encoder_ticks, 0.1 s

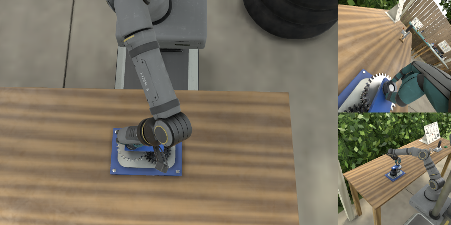R joints 11 40 33 76 -52 92 127, 529 -19 133, 0 0 -100, -16 -99 0, 11, tips 9 23 104, 14 55 105, 5 38 53. Torso joints 534. Base. Camera 708 86 1035, -28 -1 -96, -3 100 0
2175,2501,2421,2917,1451,3090,3495,11,9,23,104,14,55,105,5,38,53,534,0,0,2048

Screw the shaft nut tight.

2175,2501,2421,2917,1454,3091,3496,0,12,33,101,15,46,102,5,37,53,534,0,0,2048
